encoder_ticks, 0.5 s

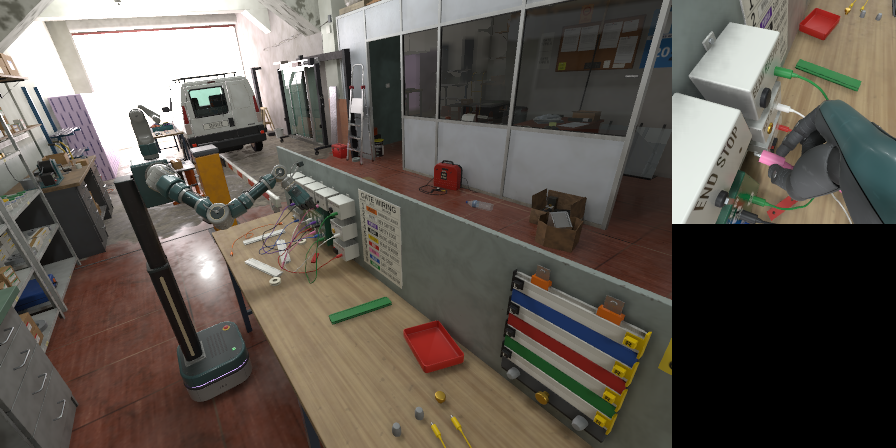R joints 44 48 -18 80 23 -89 103, 650 -479 1171, 53 17 -83, -1 -98 -21, 2, tips 16 35 124, 16 60 124, 7 45 62, -10 43 56, -22 42 51. Torso joints 885. Base. Camera 88 -1814 1763, 40 80 -44, 86 -49 -11
2548,2593,1842,2961,2310,1040,3224,2,16,35,124,16,60,124,7,45,62,-10,43,56,-22,42,51,885,0,0,2048

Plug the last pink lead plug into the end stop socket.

2631,2558,1802,2869,2299,1002,3170,0,17,43,122,17,53,122,7,46,62,-10,44,56,-21,41,51,885,0,0,2048
